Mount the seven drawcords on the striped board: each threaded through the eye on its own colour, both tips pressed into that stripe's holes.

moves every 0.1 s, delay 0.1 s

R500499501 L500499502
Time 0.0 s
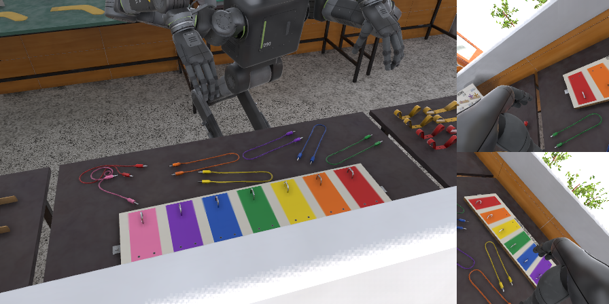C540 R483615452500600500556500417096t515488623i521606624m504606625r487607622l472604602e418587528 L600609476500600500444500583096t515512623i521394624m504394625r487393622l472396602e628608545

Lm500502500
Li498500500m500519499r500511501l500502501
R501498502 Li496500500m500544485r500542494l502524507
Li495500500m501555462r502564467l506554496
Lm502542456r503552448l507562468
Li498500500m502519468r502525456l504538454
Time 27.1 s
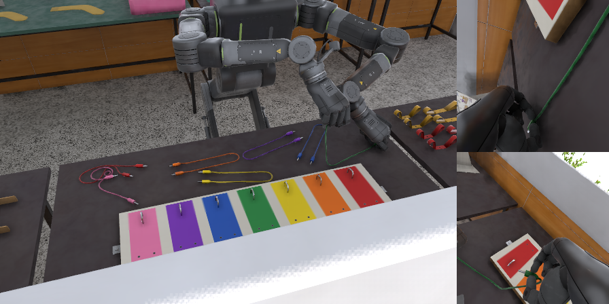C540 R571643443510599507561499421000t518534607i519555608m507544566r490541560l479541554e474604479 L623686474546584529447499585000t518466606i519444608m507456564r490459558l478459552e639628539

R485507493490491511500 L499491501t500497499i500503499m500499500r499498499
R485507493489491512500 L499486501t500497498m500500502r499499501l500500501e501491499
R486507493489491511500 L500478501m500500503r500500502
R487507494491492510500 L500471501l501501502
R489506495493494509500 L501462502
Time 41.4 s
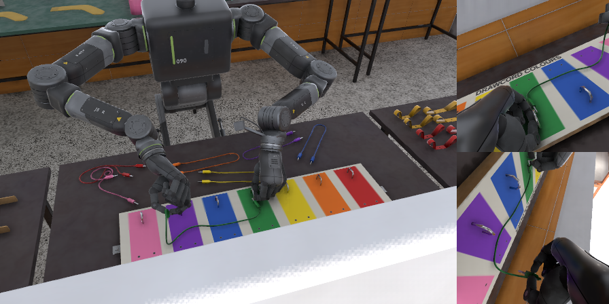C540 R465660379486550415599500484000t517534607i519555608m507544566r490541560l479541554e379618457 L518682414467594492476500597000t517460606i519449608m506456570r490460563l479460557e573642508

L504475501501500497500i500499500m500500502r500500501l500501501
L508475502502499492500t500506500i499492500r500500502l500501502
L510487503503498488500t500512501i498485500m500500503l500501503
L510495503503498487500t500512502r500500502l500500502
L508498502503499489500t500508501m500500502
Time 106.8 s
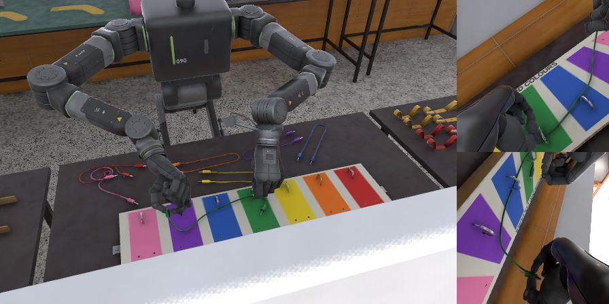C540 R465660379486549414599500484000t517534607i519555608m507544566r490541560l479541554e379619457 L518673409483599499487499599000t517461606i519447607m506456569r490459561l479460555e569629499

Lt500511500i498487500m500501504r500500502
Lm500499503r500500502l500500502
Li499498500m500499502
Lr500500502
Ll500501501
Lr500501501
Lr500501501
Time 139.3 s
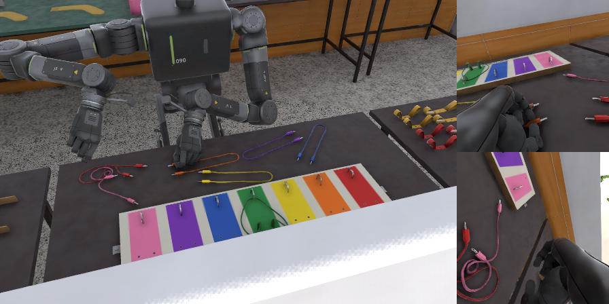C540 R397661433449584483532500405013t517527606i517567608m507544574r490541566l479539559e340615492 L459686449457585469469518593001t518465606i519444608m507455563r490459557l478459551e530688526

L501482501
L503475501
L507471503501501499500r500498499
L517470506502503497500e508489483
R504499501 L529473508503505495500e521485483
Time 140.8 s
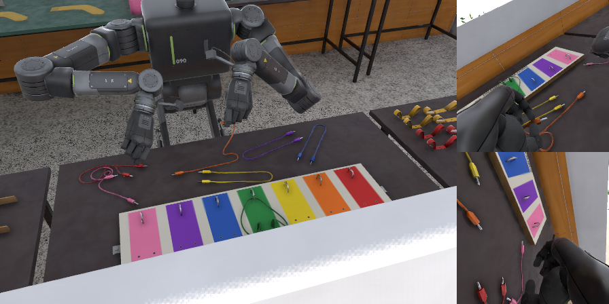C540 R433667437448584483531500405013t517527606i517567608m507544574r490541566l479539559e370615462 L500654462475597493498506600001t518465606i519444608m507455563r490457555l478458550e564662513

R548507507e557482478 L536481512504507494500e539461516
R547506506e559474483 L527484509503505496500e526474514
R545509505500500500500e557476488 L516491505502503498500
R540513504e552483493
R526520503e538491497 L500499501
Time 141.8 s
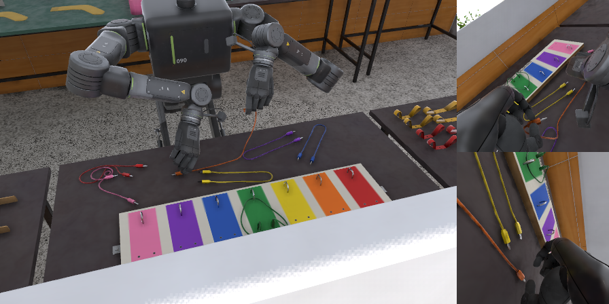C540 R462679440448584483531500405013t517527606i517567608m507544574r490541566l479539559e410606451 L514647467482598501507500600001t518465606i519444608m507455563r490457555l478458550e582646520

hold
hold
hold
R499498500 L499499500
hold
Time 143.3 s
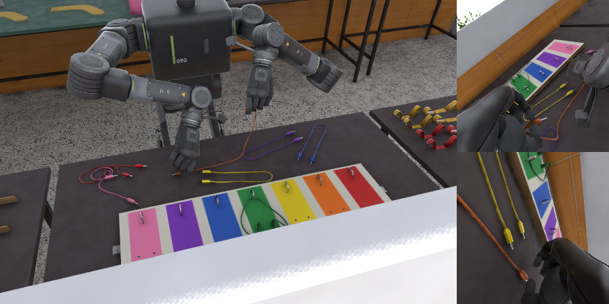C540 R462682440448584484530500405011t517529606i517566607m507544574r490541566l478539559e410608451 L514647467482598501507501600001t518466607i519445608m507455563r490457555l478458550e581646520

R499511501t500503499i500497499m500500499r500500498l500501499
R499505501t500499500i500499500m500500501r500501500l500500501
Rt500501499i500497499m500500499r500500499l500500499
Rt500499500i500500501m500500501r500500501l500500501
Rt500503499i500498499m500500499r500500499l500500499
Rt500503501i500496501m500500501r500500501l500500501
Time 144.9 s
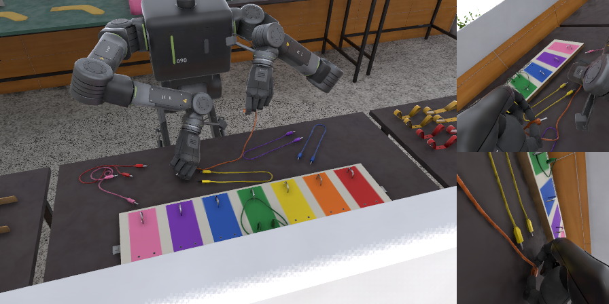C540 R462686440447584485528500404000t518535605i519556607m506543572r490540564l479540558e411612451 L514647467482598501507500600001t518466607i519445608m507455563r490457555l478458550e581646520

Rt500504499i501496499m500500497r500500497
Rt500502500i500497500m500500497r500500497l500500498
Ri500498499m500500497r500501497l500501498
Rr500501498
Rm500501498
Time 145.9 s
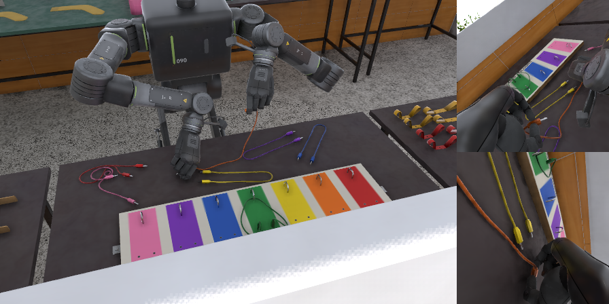C540 R462686440448584485528500404001t518535606i519557608m506544567r490541559l478541554e411611451 L516647467487599500510501599001t518466607i519445608m507455563r490457555l478458550e582645520

R499492501 L513501508497509485500
R499487501 L513501508496509485500
R499479501e496486501 L513501507497509485500
R499472501e495481502 L512501507497508486500
R497462500e490477503 L510501506498507488500
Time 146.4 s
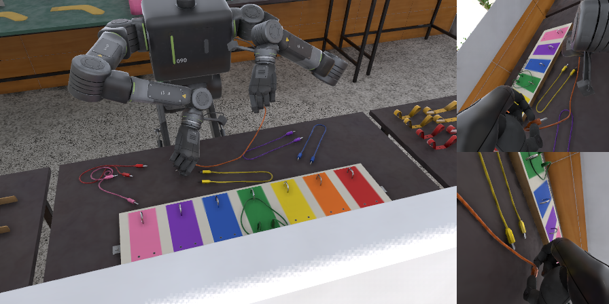C540 R462681440448584484529500404001t518535606i519557608m506544567r490541559l478541554e410608451 L524648470512599495526501597001t518466607i519445608m507455563r490457555l478458550e586641523

R494455500e489466506 L507500505498505491500t500493496i501506497
R492451500e489457510 L504500503499503495500
R492450500e487460511
R494457500e488472510
R495468500e491477509
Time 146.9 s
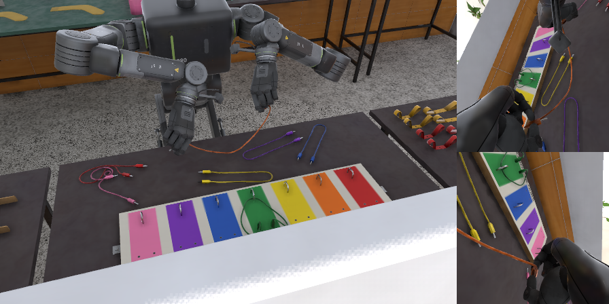C540 R460660440448584483529499404001t518535606i519557608m506544567r490541559l478541554e405591455 L528649472525596491534500594001t518466607i519445608m507455563r490457555l478458550e588639526

R497481500e496485506
Re498492503
hold
hold
hold
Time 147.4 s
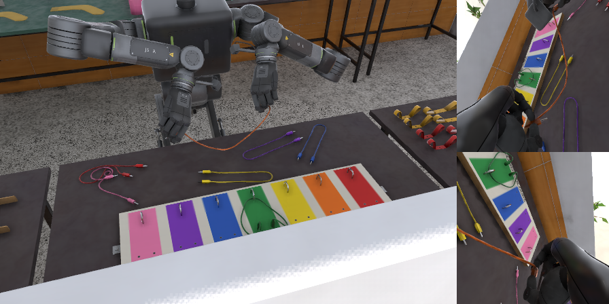C540 R458651440448584484529500404001t518535606i519557608m506544567r490541559l478541554e402585457 L528649472525597492533499594001t518466607i519445608m507455563r490457555l478458550e588639525

hold
hold
hold
R499499500
B500502500
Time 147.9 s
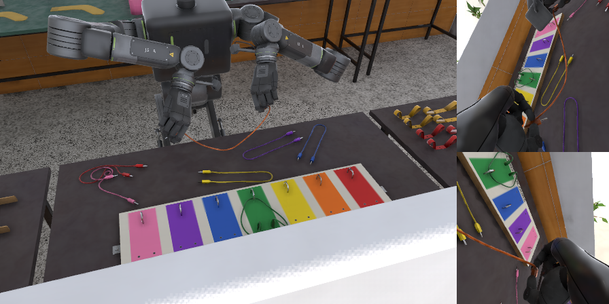C540 R458651440448584484529500404001t518535606i519557608m506544567r490541559l478541554e402585457 L528649472525597492533500594001t518466607i519445608m507455563r490457555l478458550e588639525

B500508500
B500518500
B500529500
R504498502500500500500 B500539500
B500548500
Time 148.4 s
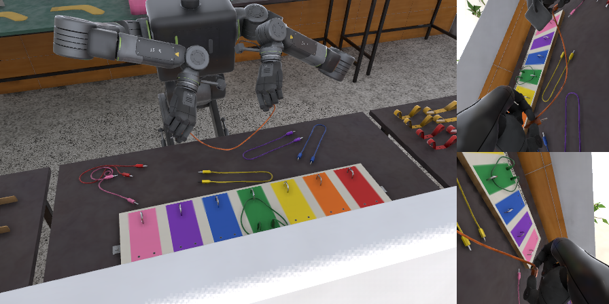C540 R466651442448584484529500404001t518535606i519557608m506544567r490541559l478541554e413585460 L536649474525596492533499594001t518466607i519445608m507455563r490457555l478458550e599639528

B500555500
B500560500
B501563500
B501565500
B500564501
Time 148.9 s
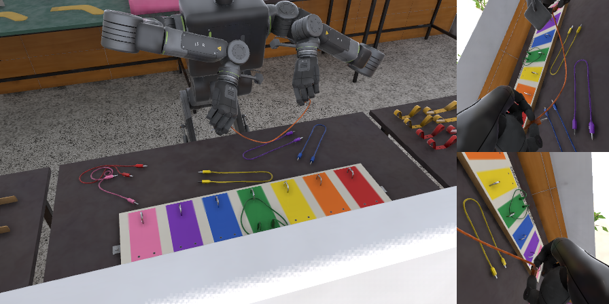C540 R496651450448584484529500404001t518535606i519557608m506544567r490541559l478541554e443585469 L565649482525596492533500594001t518466607i519445608m507455563r490457555l478458550e629639536

L500499501 B500561501
B500558500
B500551500
B500541500
B500533500
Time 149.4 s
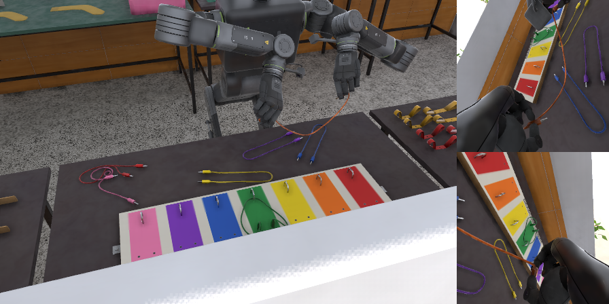C540 R524651458448584484529500404001t518535606i519557608m506544567r490541559l478541554e467585475 L593649490524597492533500594001t518466607i519445608m507455563r490457555l478458550e652639543

B500522500
B500512500
hold
hold
hold
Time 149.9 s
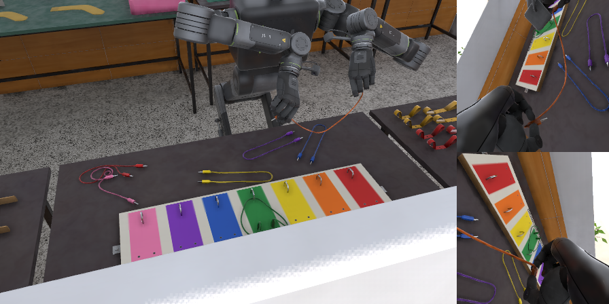C540 R533651460448584484529500404001t518535606i519557608m506544567r490541559l478541554e477585478 L603649493525597492533500594001t518466607i519445608m507455563r490457555l478458550e662639545

hold
hold
hold
hold
hold
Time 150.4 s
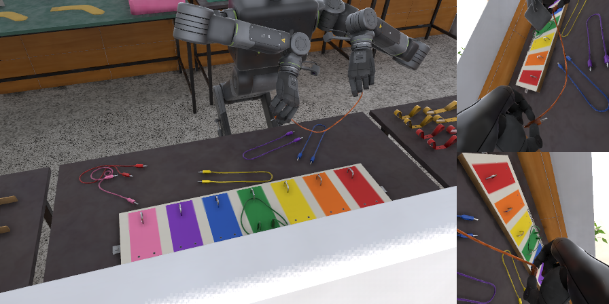C540 R534651460448584484529500404001t518535606i519557608m506544567r490541559l478541554e477585478 L603649493525597492533500594001t518466607i519445608m507455563r490457555l478458550e663639546

hold
hold
hold
hold
R508498491 L507499490498503497500
R517498481 L516499477495505493500
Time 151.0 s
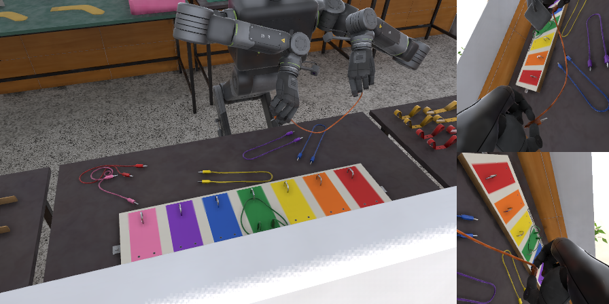C540 R534651459448584484529500404001t518535606i519557608m506544567r490541559l478541554e478585478 L603649492526596490535500594001t518466607i519445608m507455563r490457555l478458550e663639546

R525497472 L525499466493507490500
R529497468500501500500 L528499462491509489500
R531497466e530503498 L530498459490510488500
R531497466i501497498 L530499459490510487500
R531496466t501503499i501496498m500500499 L530498458490510486500
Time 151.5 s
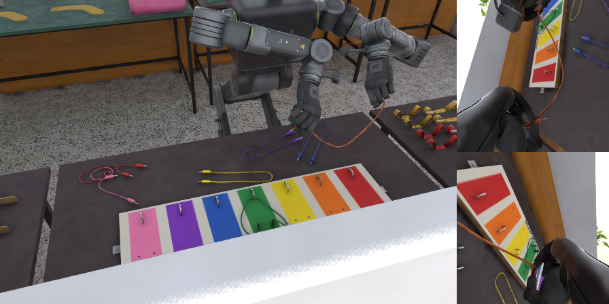C540 R549650443447584485528500404001t518535606i519557608m506544567r490541559l478541554e491587477 L618649472541587473548504587001t518466607i519445608m507455563r490457555l478458550e665639551

R531497465t501504498m500500498r500501498l500500499 L530498459490510487500
R531497465499500499500t501505498i501495497m500500497l500501498 L530498459490510487500
R531498465r500501498 L530499458490510487500
R531503467499500499500t501506498i501494497m500501498 L529498458490510487500
R529512471r500501499l500500499 L529498458490511487500
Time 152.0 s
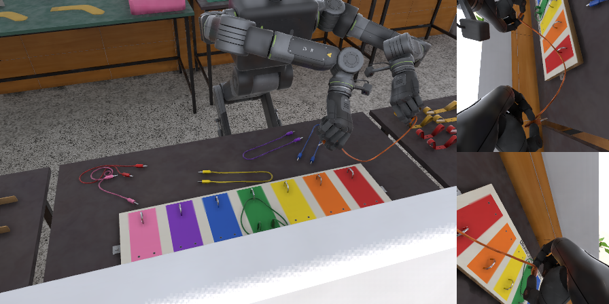C540 R565650426447584486527500404000t518535606i519556607m506544564r490542557l478542552e508594478 L635648450553571453563504577001t518466607i519445608m507455563r490457555l478458550e665639551

R524526481e532537502 L529498458490511487500e498498495
R517537491499500500500e522546500 L527501458490510487500e496498493
R510544500e512549499 L514509461491508489500
R505543504e506544500 L498518467493507492500
R503537506t500505498i500495498e504537501 L485523479496505495500
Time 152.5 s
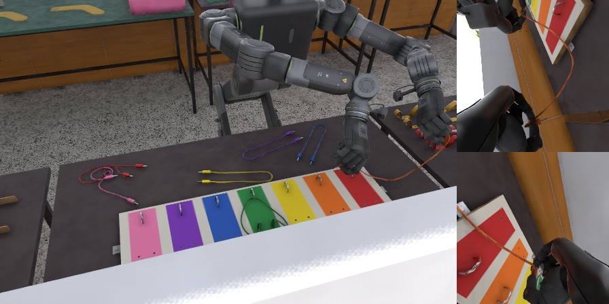C540 R574668421447584486527500404000t518535606i519556608m506545563r490543556l478542551e518614478 L645651429557552436575500566001t518466607i519445608m507455563r490457555l478458550e662640546

R502527505t500503499i500497499l501500500e504528502 L481520489
R501515504t500502499m500499501r500499501l501500501e503517502 L485512497
Rm500499502r500499502l501499502 L493503500499500500500
Rm500499503
Rr500499502
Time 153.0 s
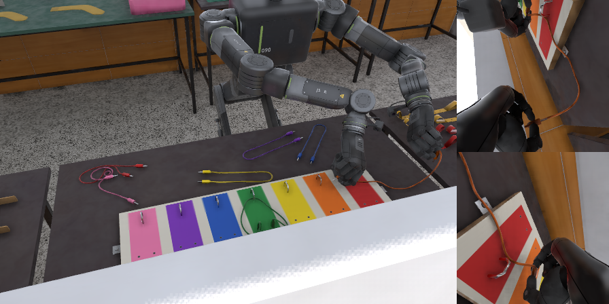C540 R575675423447584485527500404001t518534606i519556608m506544564r490542558l478541552e519622479 L641657426556550434576500565001t518466607i519445608m507455563r490457555l478458550e660644544

hold
hold
hold
R496504509e495508499
R492509517e489514497
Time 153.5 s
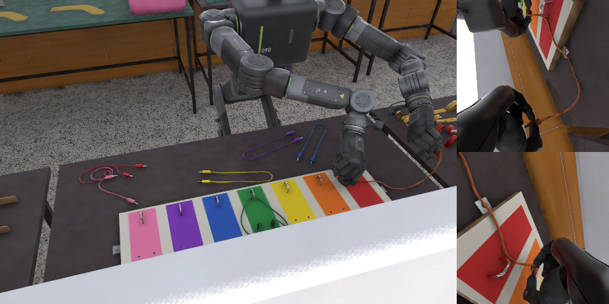C540 R575676423448584485527500404001t518534606i519556608m506544566r490541559l478540553e518623478 L640657426556550434576500565001t518466607i519445608m507455563r490457555l478458550e659644544

R488511517501500500500e485514496
R484507510
R483504503
R482502499
R483501499
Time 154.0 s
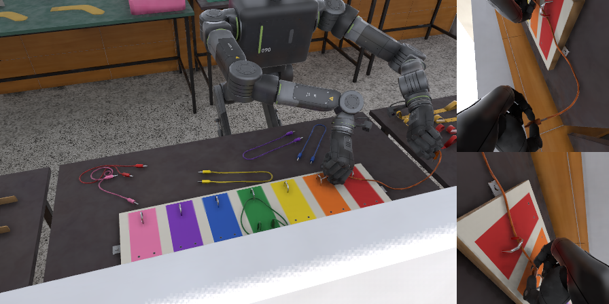C540 R569680428448584486527500404001t518534606i519556608m506544566r490541559l478540553e511626476 L640657426556550434576500565001t518466607i519445608m507455563r490457555l478458550e659644544

R486501500
R491502501 L499499501
R496502501i500498499m500500501l500500501
R498502501t500501500i500499500m500500501l500500501
Rt500499500i500501500m500500499l500500499
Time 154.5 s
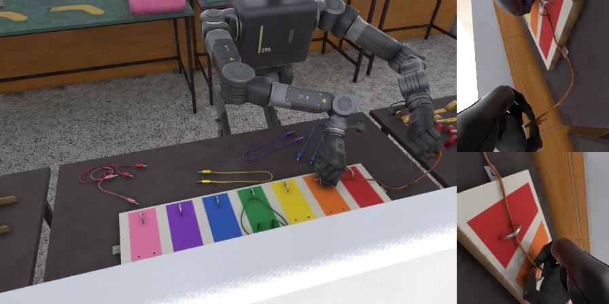C540 R564681427447584486527501404001t518535606i519556608m506544566r490541559l478540554e506627475 L641657426556550434576500565001t518466607i519445608m507455563r490457555l478458550e660644544

Rt500498500i500501500m500500499l500500499
Rt500497500i500502500
Ri500503500
Rt499494501i499508500m500500502r500500501l501500501
Rt499494502i499509500m500500505r500500502l501499504
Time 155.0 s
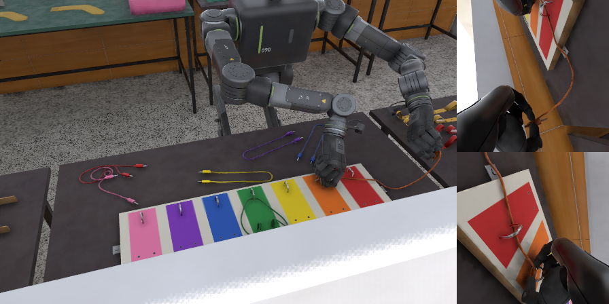C540 R564681427447584486527501404005t518532606i519558607m506544566r490541559l478540553e506627475 L640657426556550434576500565001t518466607i519445608m507455563r490457555l478458550e659644544

Rt499495501i499509501m500500506r500500503
Rt499497500i498508501m500500506r500500503l500499504
R498497500i498505501
R499486500t500501499i499501500r500499504l500500503
R499475500500501498500t501504499i501497500r500499502l501500501 L497498501
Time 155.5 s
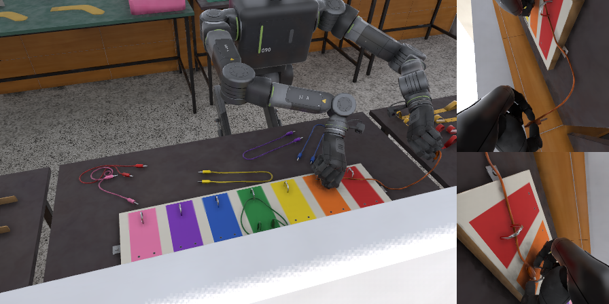C540 R564681428447584486527501404015t517526606i517568607m506544573r490541563l478539558e506627475 L641657426556550434576500565001t518466607i519445608m507455563r490457555l478458550e659644544

R496474500501501493500t501507498i501493498m500500497r500500498l501501498 L492499500
R493481500503500488500t501504499i501495499r500500497 L485501498
R490489498504500484500t500504499i500496499m500500497r500500497e469498495 L481502497
R489494498505500482500t500497502i499504502m500500502r500499503l500500502e466501496 L479502497
R488497498505500481500i499504502m500499503r500499503l500500502 L480503498
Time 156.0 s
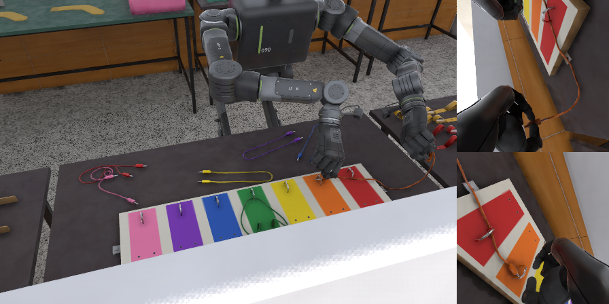C540 R562672427466593491527500404006t518532605i518562606m506544571r490540563l479540557e494624472 L634658425556550434576500565001t518466607i519445608m507455563r490457555l478458550e657646541

R489498498505500481500t500495501r500500502 L480502498
R489498498505500481500t500498500i500502500m500500502r500500501l500499501 L481502498
R489498498505500481500t500498500 L482501497
R488499499505500481500i500501500r500500501 L488501498
R489500499505500482500
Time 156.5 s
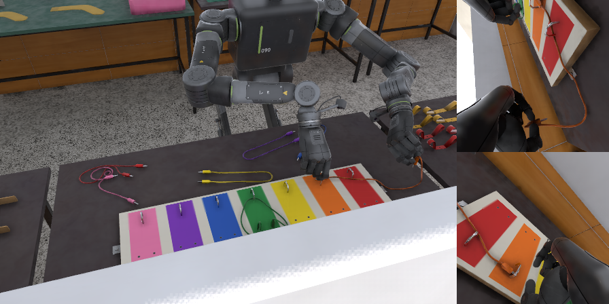C540 R559672426494600499527500404013t518527606i518567607m506543574r490540565l479539559e480628473 L626660423556550434576500565001t518466607i519445608m507455563r490457555l478458550e653648538

R491503499504500485500
R494506499503500489500
R497506500
hold
hold
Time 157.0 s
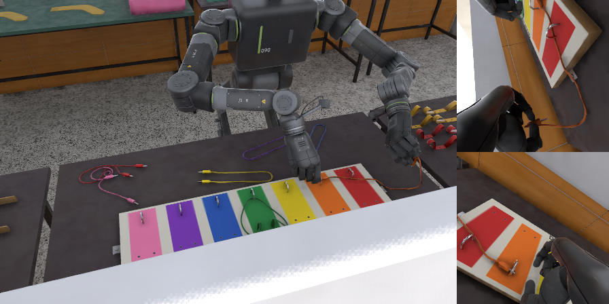C540 R556674425513599504527501404013t518527606i517567608m506543574r490540566l479539559e469634476 L625660423556550434576500565001t518466607i519445608m507455563r490457555l478458550e653649537

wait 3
Rt500503500i500497500
Rt500505500i501495500
hold
Rt500503500i501495500
Rt500502500i500495500
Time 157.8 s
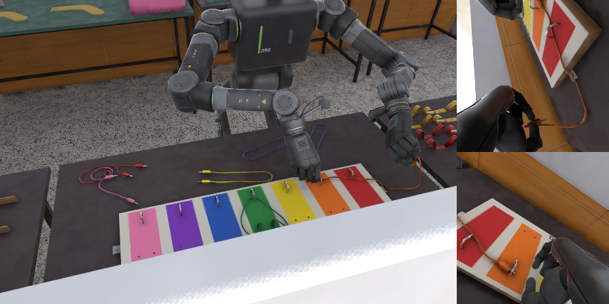C540 R556675425513599504527501404007t518531607i518562608m506543574r490540566l479539559e469634476 L626660423556550434576500565001t518466607i519445608m507455563r490457555l478458550e653649537

Ri500495500
Rt500502500i500495500
Rt500503500i501495500
Rt500504500i501495500
Rt500504500i501495500
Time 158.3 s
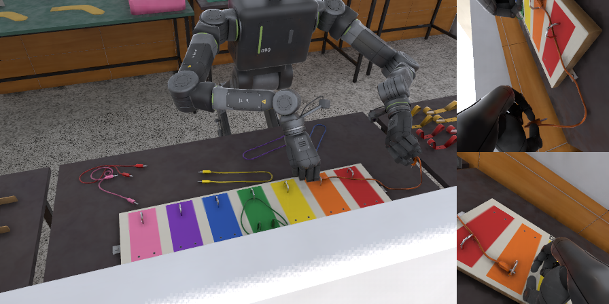C540 R556674425513599504527501404000t518534607i519555608m506543574r490540566l479539559e469634476 L626660423556550434576500565001t518466607i519445608m507455563r490457555l478458550e653649537

Rt500503500
Rt500503500
Rt500504500
Rt500505499
Rt500501499i500499499
Rt500502498i500497498m500500498r500501499l500500499
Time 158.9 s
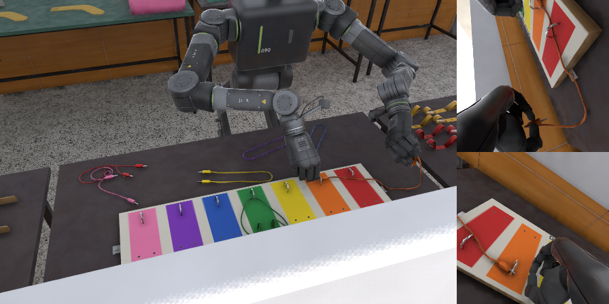C540 R556674425513599504527501404000t517540607i519552609m506543574r490540566l479539559e469634476 L626660423556550434576500565001t518466607i519445608m507455563r490457555l478458550e653649537

Rm500500497r500500497l500501498
Rm500500497l501500497
R502498500500498499500m500500497r500500497l501501498
R506497499500493499500m500500497l500501498
R510497499500488499500r500501498e504496498
R513497498500484499500l500500499
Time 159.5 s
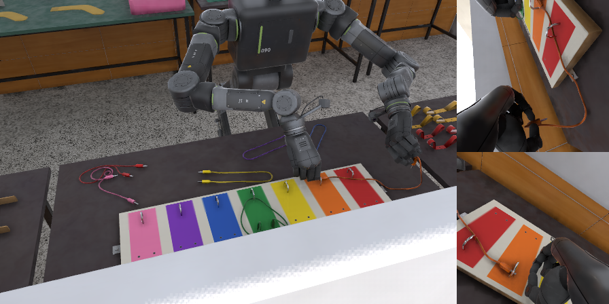C540 R557674425514599505531501405000t517539606i519551608m507544570r490540562l479540556e469634475 L626660423556550434576500565001t518466607i519445608m507455563r490457555l478458550e653649537

R515498498500482499500m500500499
R515498497500482498500
R515498497500483498500
R515499498500483499500
R513499498500485499500
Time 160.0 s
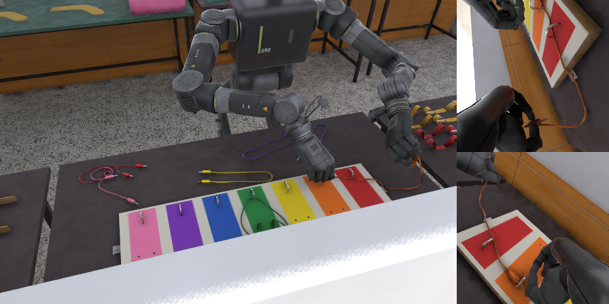C540 R565674424514599509557500418000t517539606i519551608m507544568r490541561l479540555e473633474 L626660423556550434576500565001t518466607i519445608m507455563r490457555l478458550e653649537

R510498498500488499500i500498499
R506498499500492499500
Rt500501499
hold
hold
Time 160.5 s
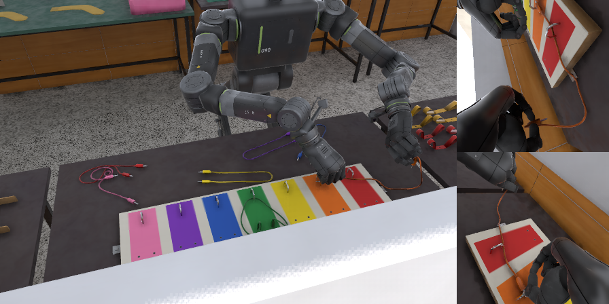C540 R569674423513598512571500430000t517539606i519551608m507544568r490541561l479540555e478633474 L626660423556550434576500565001t518466607i519445608m507455563r490457555l478458550e653649537

Ri501499499
hold
hold
Lt501494497i501507496
hold
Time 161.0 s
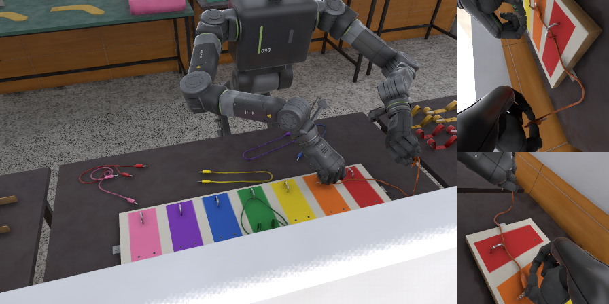C540 R569674423513598512571499430000t517539606i520551608m507544568r490541561l479540555e478633474 L626660423556550434576500565001t518466607i519445608m507455563r490457555l478458550e653649537

hold
hold
Rt501502499
hold
R499499501501503498500i500498499
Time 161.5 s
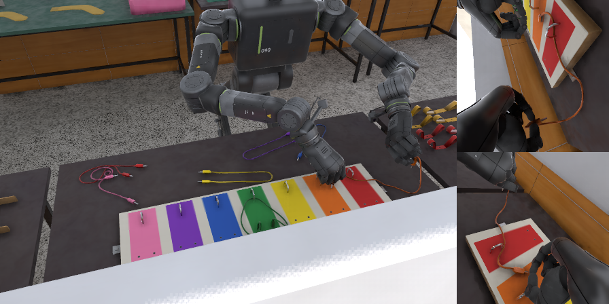C540 R569674423513598512571499430000t518539606i520551608m507544568r490541561l479540555e478633474 L626660423556550434576500565001t518466607i519445608m507455563r490457555l478458550e653649537

R497500501503508495500t500502499
R495500502505513492500
R495499502505515491500
R494499502506517490500e486506504
R495499502506517490500
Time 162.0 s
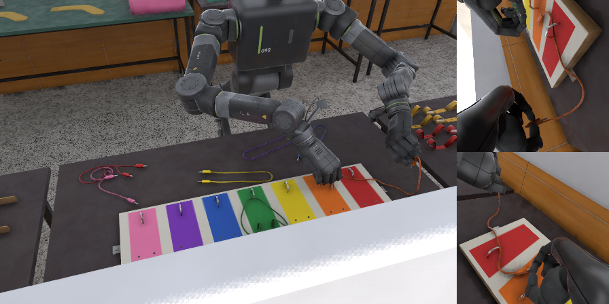C540 R568674423523596515559498420000t517539606i520551607m507544568r490541561l479540555e474636475 L626660423556550434576500565001t518466607i519445608m507455563r490457555l478458550e653649537

R494500502506517490500
R495500502506517490500
R495500502505515491500
R497500502504511493500
R498499501502507496500
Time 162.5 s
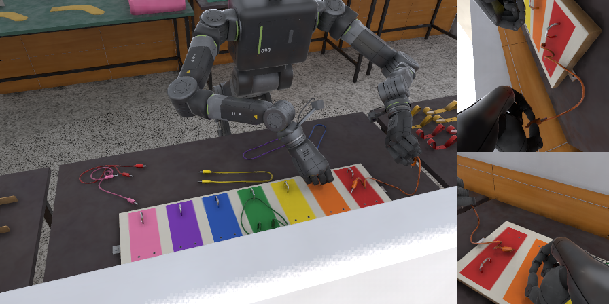C540 R567674424544589515533499406000t517539606i520551607m507544568r490541561l479540555e468640477 L626660423556550434576500565001t518466607i519445608m507455563r490457555l478458550e653649537

R499499501501503498500
hold
hold
hold
hold
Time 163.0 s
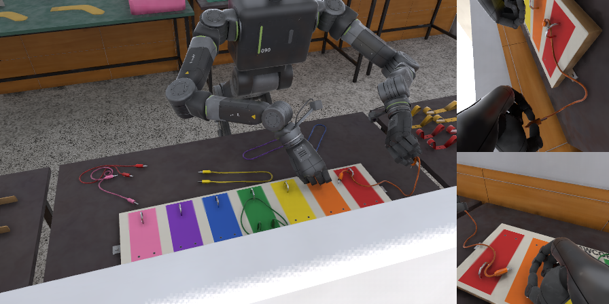C540 R566674424548587514527500404000t517539606i520551607m507544568r490541561l479540555e466641478 L626660423556550434576500565001t518466607i519445608m507455563r490457555l478458550e653649537

hold
hold
hold
hold
hold
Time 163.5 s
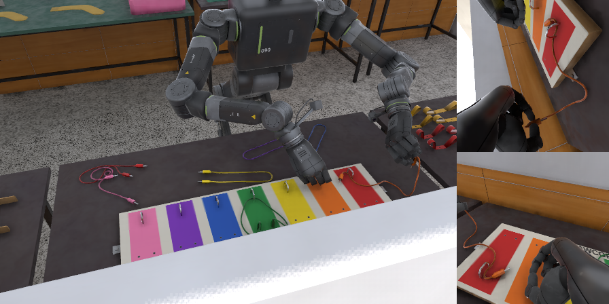C540 R566674424548587514528500404000t517539606i520551607m507544568r490541561l479540555e466641478 L626660423556550434576500565001t518466607i519445608m507455563r490457555l478458550e653649537

R512498507
R524499514
R531505517
R528512515e521506498
R523516513
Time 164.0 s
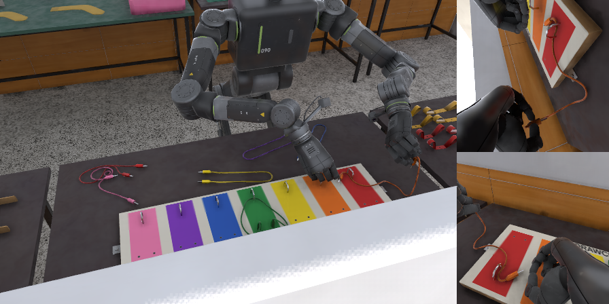C540 R575675428548587514528500404000t517539606i520551607m507544568r490541561l479540555e474643477 L626660423556550434576500565001t518466607i519445608m507455563r490457555l478458550e653649537

R519515511500501500500
R511510507
hold
R499502501t501503499i500498499
Rt501505498i501496498m500500499r499501499l500500499 L499499501
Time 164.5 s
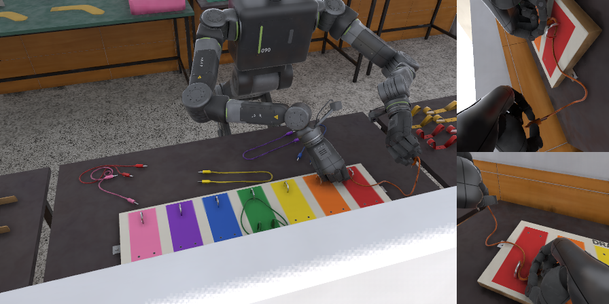C540 R582680432548587514527500404000t517539606i520551607m507544568r490541561l479540555e478645478 L626660423556550434576500565001t518466607i519445608m507455563r490457555l478458550e653649537

Rt501507497i501494497m500500497r500501498l500501498
R499501501r500500497
R499500501m500500497r500501497l501501498
R499498501i498496498m500501498l500501498
R499497501m500501498r500501498
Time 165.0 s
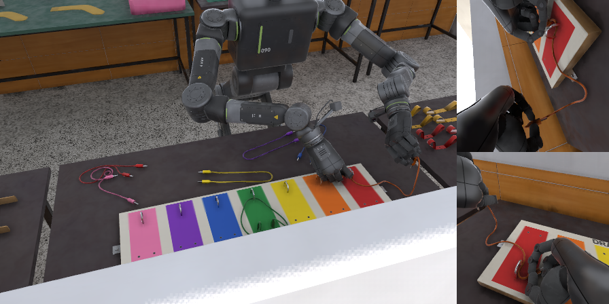C540 R582680432548587514527500404000t518540605i523550607m507544565r490542558l479541553e478646478 L626660423556550434576500565001t518466607i519445608m507455563r490457555l478458550e653649537

R499496500t501505498
R499496500i499495497m500501499r500501499l500500499
R499493500
R499488501
R495485500
